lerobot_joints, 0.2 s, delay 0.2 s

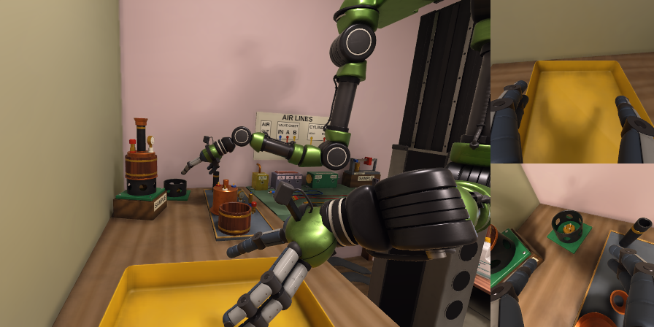R joints 16 -3 107 7 -45 115, 576 -419 149, 39 -61 -69, -86 -51 -3, 107, tips 0 -63 145, 12 62 147, -12 61 147. L joints 25 -6 106 61 -85 38, 564 268 150, 81 -12 -57, -16 -99 -3, 126, tips 0 75 145, 12 -74 147, -12 -74 147. Torso joints 738. Base. Camera 640 551 361, -25 -95 -18, -97 25 6
{"right_j1.pos": 15.6, "right_j2.pos": -3.0, "right_j3.pos": 107.0, "right_j4.pos": 7.4, "right_j5.pos": -44.6, "right_j6.pos": 114.6, "right_grip.pos": 85, "right_thumb_x.pos": 0.0, "right_thumb_y.pos": -62.7, "right_thumb_z.pos": 145.5, "right_index_x.pos": 11.5, "right_index_y.pos": 61.8, "right_index_z.pos": 146.6, "right_middle_x.pos": -11.5, "right_middle_y.pos": 61.3, "right_middle_z.pos": 146.9, "left_j1.pos": 24.5, "left_j2.pos": -5.6, "left_j3.pos": 106.4, "left_j4.pos": 61.1, "left_j5.pos": -85.3, "left_j6.pos": 37.7, "left_grip.pos": 100, "left_thumb_x.pos": 0.0, "left_thumb_y.pos": 75.2, "left_thumb_z.pos": 145.4, "left_index_x.pos": 11.5, "left_index_y.pos": -74.1, "left_index_z.pos": 146.5, "left_middle_x.pos": -11.5, "left_middle_y.pos": -74.1, "left_middle_z.pos": 146.5, "t1.pos": 738.3, "forward.pos": 0.0, "left.pos": 0.0, "turn_left.pos": 0.0}

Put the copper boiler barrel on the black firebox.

{"right_j1.pos": 0.2, "right_j2.pos": -16.9, "right_j3.pos": 118.7, "right_j4.pos": -15.3, "right_j5.pos": -40.1, "right_j6.pos": 133.2, "right_grip.pos": 85, "right_thumb_x.pos": 0.0, "right_thumb_y.pos": -62.6, "right_thumb_z.pos": 145.4, "right_index_x.pos": 11.5, "right_index_y.pos": 62.2, "right_index_z.pos": 146.5, "right_middle_x.pos": -11.5, "right_middle_y.pos": 61.5, "right_middle_z.pos": 146.9, "left_j1.pos": 24.5, "left_j2.pos": -5.5, "left_j3.pos": 106.3, "left_j4.pos": 61.1, "left_j5.pos": -85.3, "left_j6.pos": 37.7, "left_grip.pos": 100, "left_thumb_x.pos": 0.0, "left_thumb_y.pos": 75.2, "left_thumb_z.pos": 145.4, "left_index_x.pos": 11.5, "left_index_y.pos": -74.1, "left_index_z.pos": 146.5, "left_middle_x.pos": -11.5, "left_middle_y.pos": -74.1, "left_middle_z.pos": 146.5, "t1.pos": 738.3, "forward.pos": 0.1, "left.pos": -0.1, "turn_left.pos": 0.0}
